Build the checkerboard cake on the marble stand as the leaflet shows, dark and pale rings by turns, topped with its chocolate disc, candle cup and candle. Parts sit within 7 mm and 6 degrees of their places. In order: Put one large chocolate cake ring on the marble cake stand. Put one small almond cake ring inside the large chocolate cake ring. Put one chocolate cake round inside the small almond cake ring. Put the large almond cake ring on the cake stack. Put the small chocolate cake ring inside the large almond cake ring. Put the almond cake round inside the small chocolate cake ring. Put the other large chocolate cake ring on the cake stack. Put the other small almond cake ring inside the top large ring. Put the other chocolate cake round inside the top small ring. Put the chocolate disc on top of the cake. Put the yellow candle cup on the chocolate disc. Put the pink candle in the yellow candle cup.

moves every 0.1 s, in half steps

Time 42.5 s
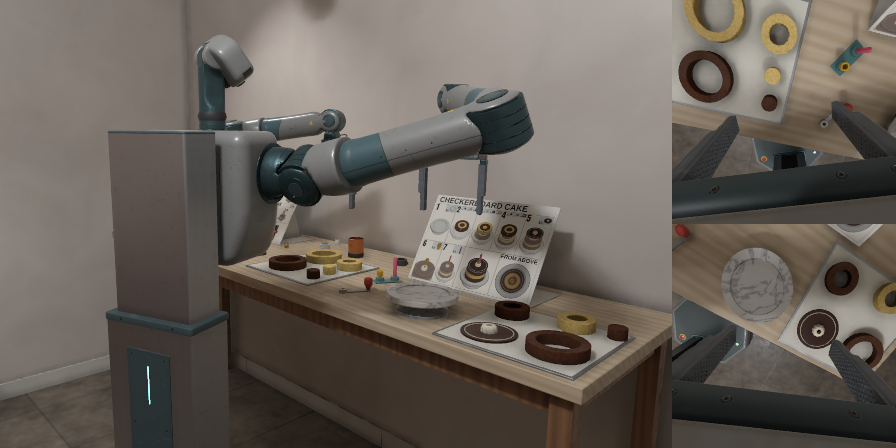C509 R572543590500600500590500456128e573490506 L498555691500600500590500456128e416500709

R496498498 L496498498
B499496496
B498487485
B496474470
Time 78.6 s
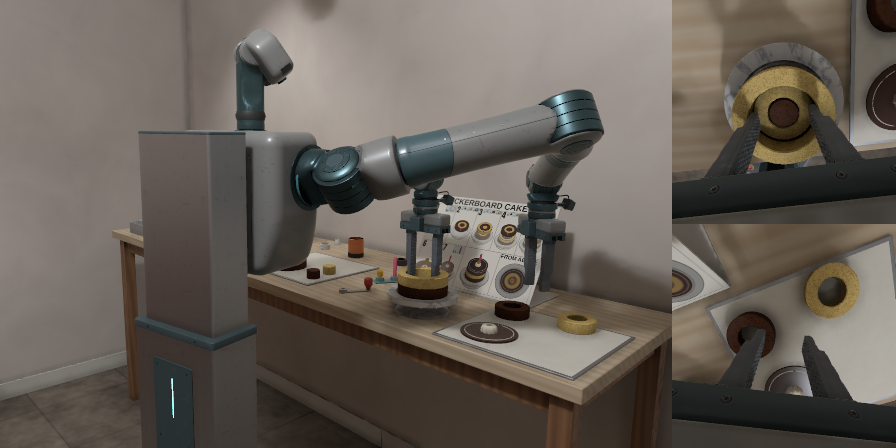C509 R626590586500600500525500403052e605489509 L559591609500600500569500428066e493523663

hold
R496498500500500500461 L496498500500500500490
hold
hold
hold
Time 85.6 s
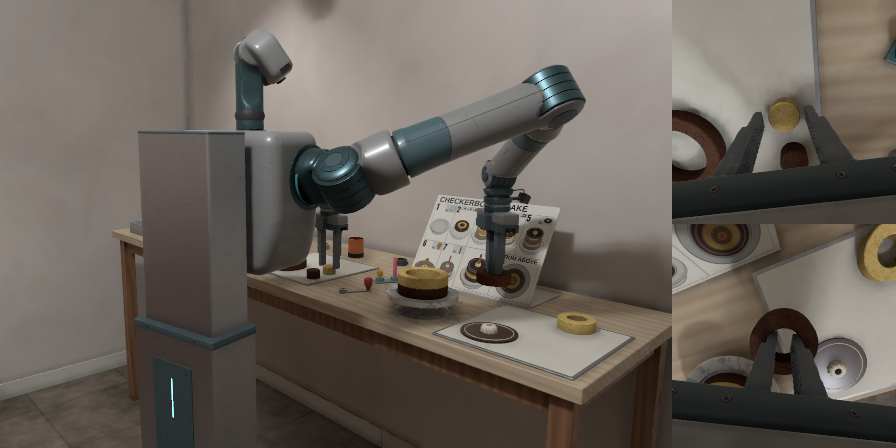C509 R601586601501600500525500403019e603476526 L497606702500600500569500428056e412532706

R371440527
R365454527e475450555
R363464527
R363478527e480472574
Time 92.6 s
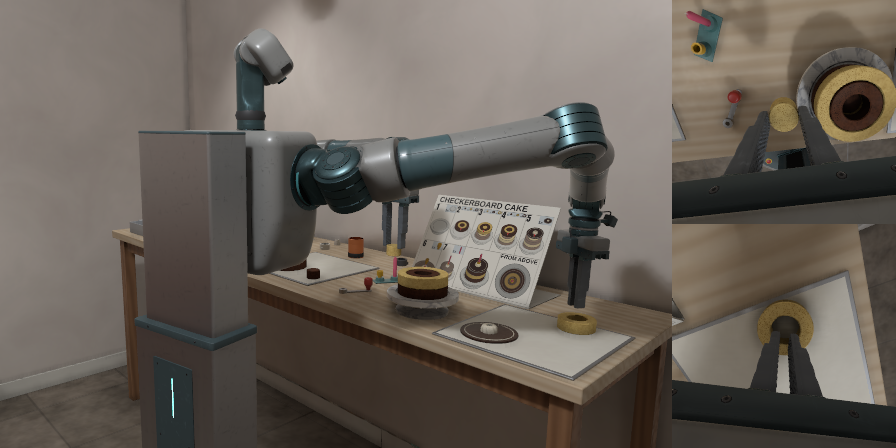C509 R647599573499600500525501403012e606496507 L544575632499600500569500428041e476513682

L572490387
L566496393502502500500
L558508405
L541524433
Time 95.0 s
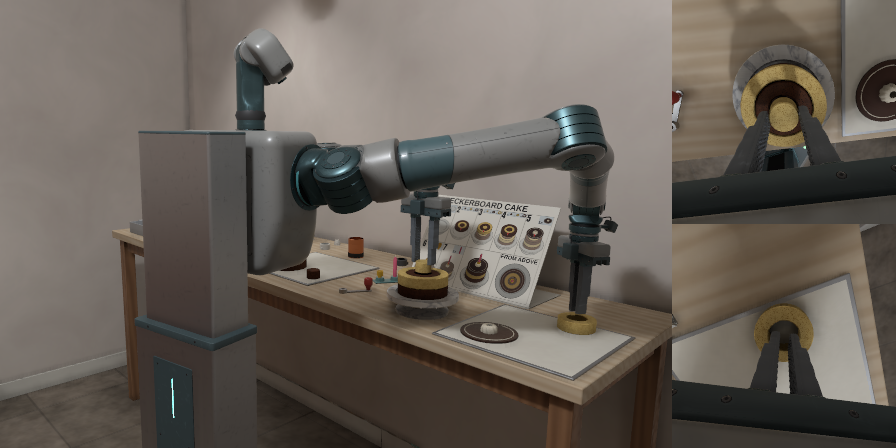C509 R647601573500600500525500403012e607496508 L559580609500600500569500428041e493516663

L496522500
L498524500
L496524500
L496520500
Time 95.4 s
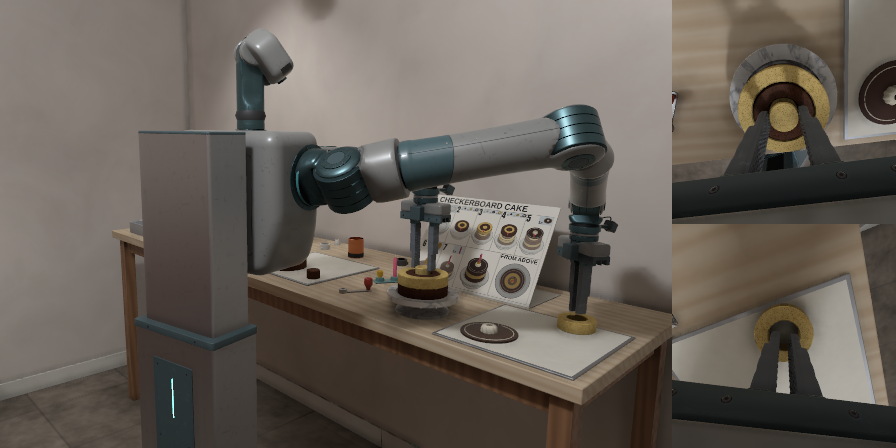C509 R647601573500600500525500403012e607496508 L559585609500600500569500428041e493518663

hold
L498504500
hold
hold
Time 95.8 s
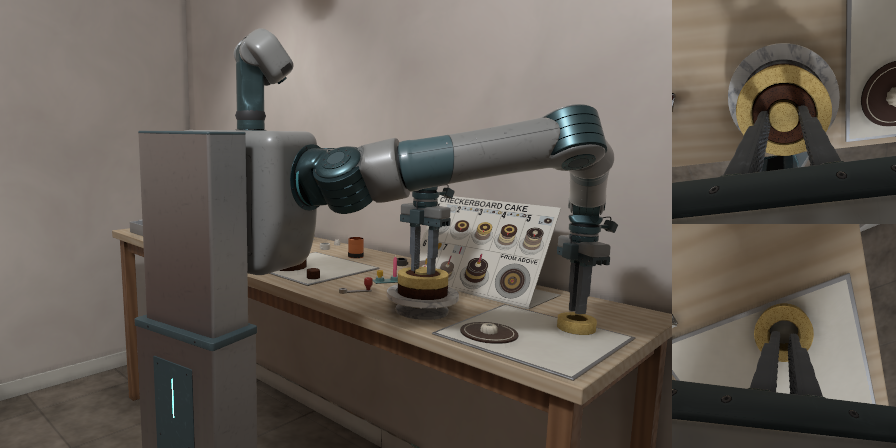C509 R647601573500600500525500403012e607496508 L559586609500600500569500428041e493519663

hold
hold
L496498498500500500512
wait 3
L498496500
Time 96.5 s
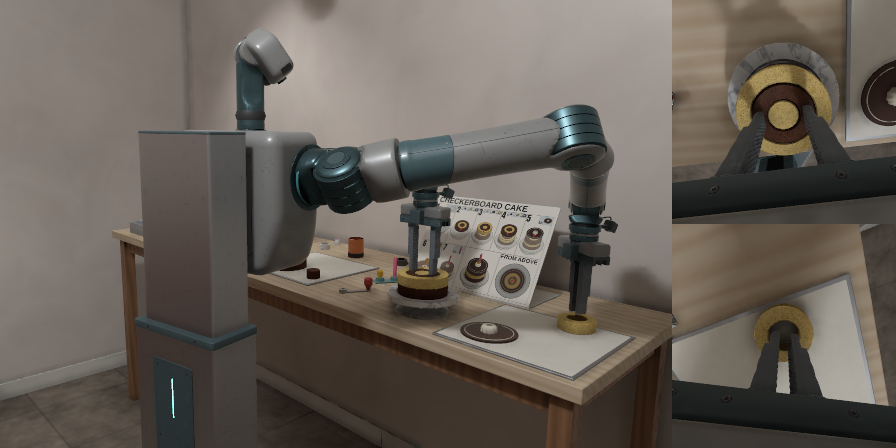C509 R647601573500600500525500403012e607496508 L559586609500600500569500428053e493520663

L498490500
L496480502
L486462512
L475450527
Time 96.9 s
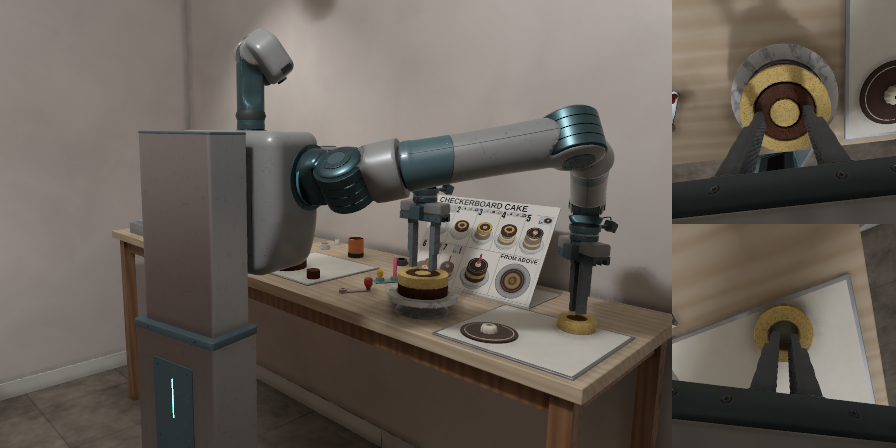C509 R647601573499600500525500403012e607496508 L559583610500600500569500428053e493518664

L451458555
L430476579
L416494598
L410504604500500500500
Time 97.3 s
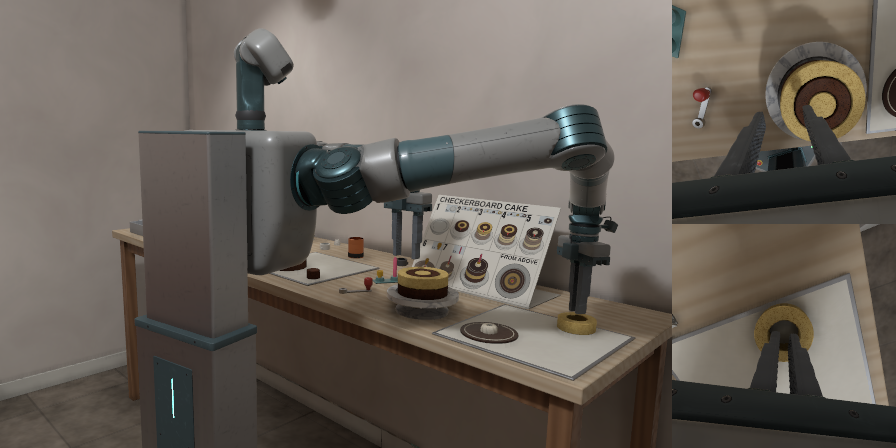C509 R647601573499600500525500403012e607496508 L548579623501600500569499428053e483515675

L408508606
L408510606
L408510606
L410510606
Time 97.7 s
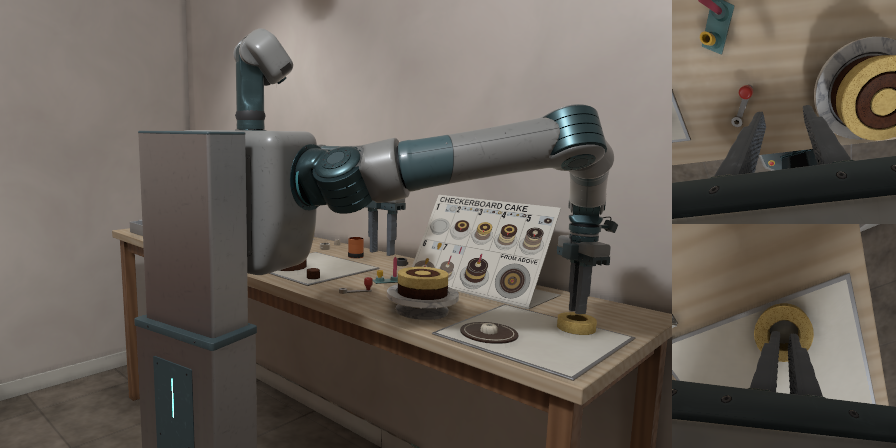C509 R647601573499600500525500403012e607496507 L533581641501600500569499428053e466517690

L410510606
L408510606
L408510604
L408510604
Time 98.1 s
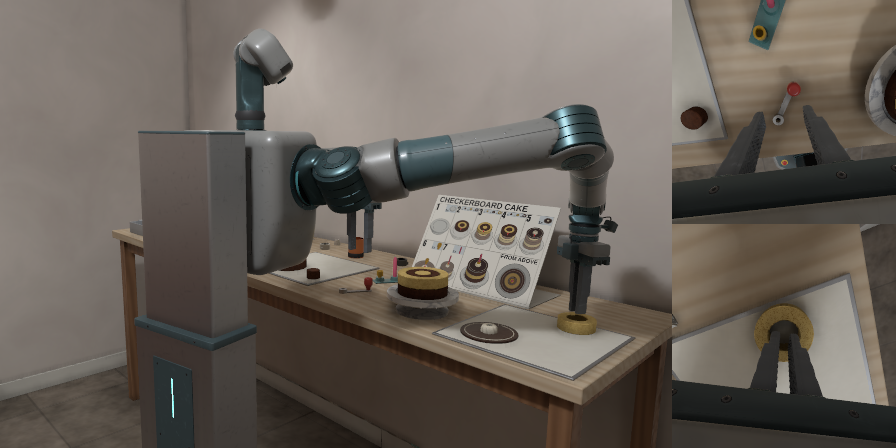C509 R647601573499600500525500403012e607496507 L518583659501600500569499428053e446519700

L410510606
L410510606e381502532
L410510606
L408510606
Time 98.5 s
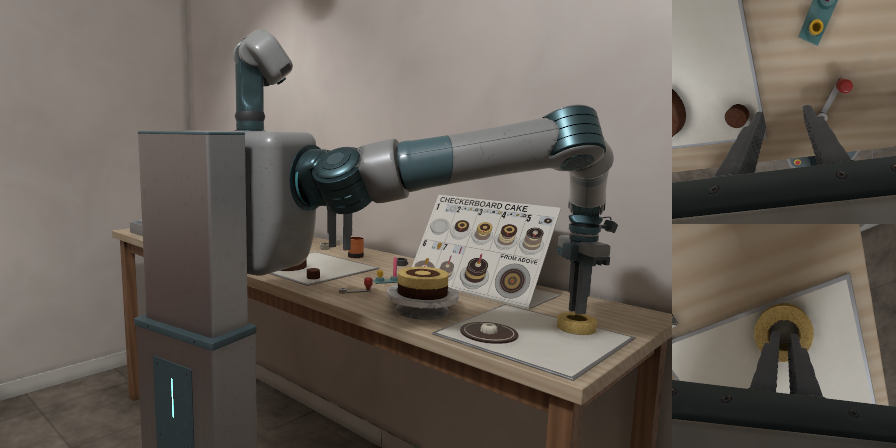C509 R647601573499600500525500403012e607497507 L503585676501600499569499428053e425520706

L408508606502500500500
L408510606
L410510606
L410510606
